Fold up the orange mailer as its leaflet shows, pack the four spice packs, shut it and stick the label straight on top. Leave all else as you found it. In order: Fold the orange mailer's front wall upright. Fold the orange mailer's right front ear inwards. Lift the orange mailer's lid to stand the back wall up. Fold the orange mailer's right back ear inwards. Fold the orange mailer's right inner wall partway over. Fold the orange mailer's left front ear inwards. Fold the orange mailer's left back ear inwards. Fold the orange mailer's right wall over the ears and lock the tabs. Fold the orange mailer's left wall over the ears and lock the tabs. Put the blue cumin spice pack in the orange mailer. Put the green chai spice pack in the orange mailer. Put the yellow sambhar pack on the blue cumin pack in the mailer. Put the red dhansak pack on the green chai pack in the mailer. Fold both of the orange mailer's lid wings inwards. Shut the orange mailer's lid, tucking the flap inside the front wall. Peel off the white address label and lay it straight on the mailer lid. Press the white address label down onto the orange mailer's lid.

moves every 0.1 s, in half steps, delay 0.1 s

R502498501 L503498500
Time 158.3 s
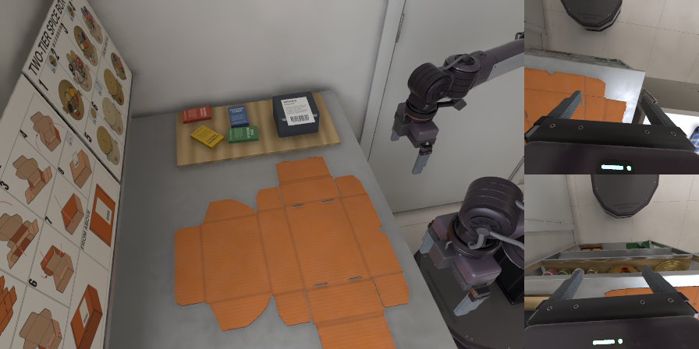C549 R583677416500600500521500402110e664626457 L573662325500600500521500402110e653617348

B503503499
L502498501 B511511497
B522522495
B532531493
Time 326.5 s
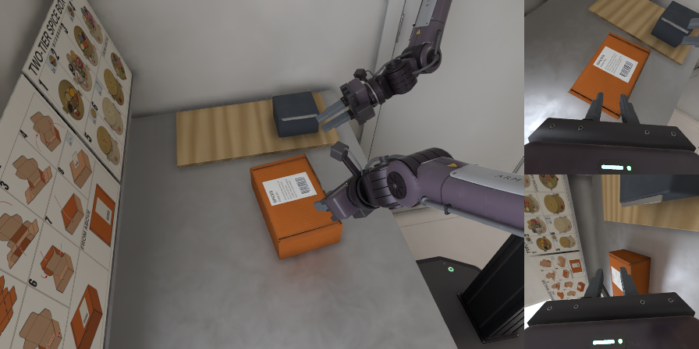C549 R529660429413542474540591512030e611578498 L526661368460579546576501565030e581563280

L529478416
L523482432e546496445
L517486454e537510458
L507492477e520510477
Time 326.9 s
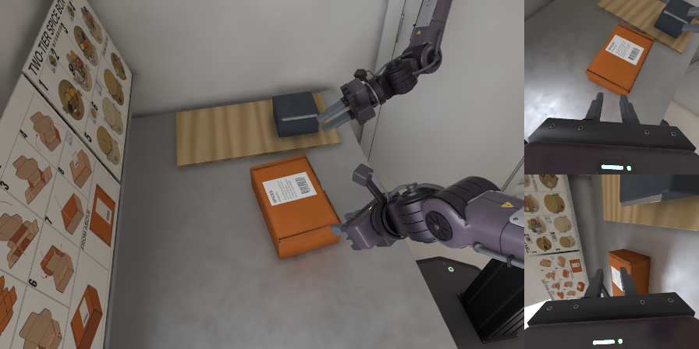C549 R529660429413542474540591512030e611578498 L532656350460579546576501565030e595562261

L504498493
hold
hold
hold
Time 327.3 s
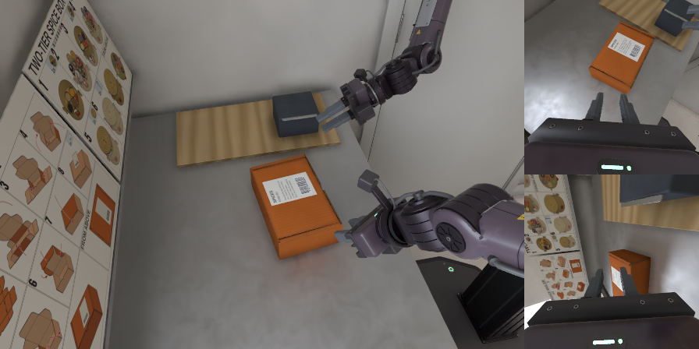C549 R529660429413542474540591512030e611578498 L533655348460580546576500565030e596563260

hold
hold
hold
R501498498
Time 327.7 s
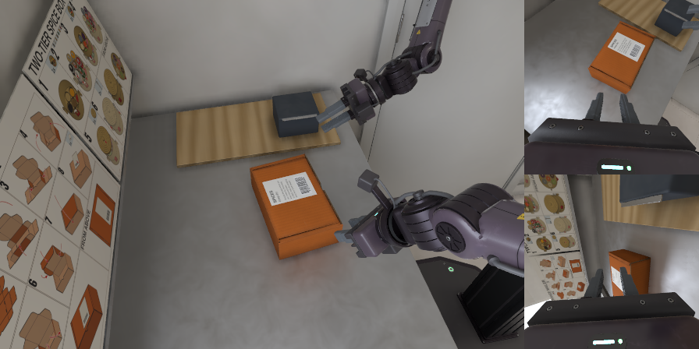C549 R529660429413542474540591512030e611578498 L533655348460580546576500565030e596563260

hold
hold
hold
hold
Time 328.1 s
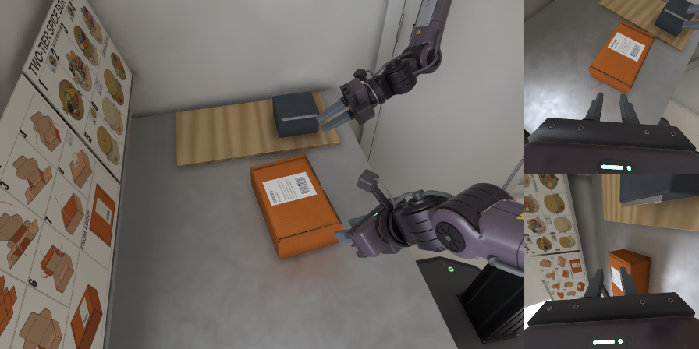C549 R529660429413542474540591512030e611578498 L533655348460580546576500565030e596563260

done
